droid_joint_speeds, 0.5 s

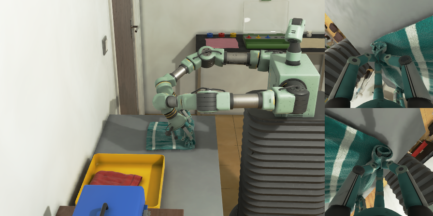R joints 97 7 -126 56 -81 111 -2, 503 -98 842, -52 -2 -85, -85 -4 52, 4, tips 0 -6 147, 9 9 148, -9 8 147. L joints 93 10 -115 60 -88 112 9, 492 77 841, -52 -3 -86, 85 4 -52, 7, tips 0 11 143, 8 -7 143, -10 -8 144. Torso joints 300. Base. Camera 445 1838 1891, 9 -89 -45, -100 -8 -2

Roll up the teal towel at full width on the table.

[-0.05, -0.06, -0.03, -0.15, 0.00, 0.08, -0.12, 0.72, 0.000, 0.000, 0.000, 0.000, 0.000, 0.000, 0.000, 0.000, 0.000, -0.03, -0.05, -0.03, -0.13, 0.00, 0.05, -0.10, 0.86, 0.000, 0.000, 0.000, 0.000, 0.000, 0.000, 0.002, 0.000, -0.001, 0.000, 0.000, 0.000, 0.000]
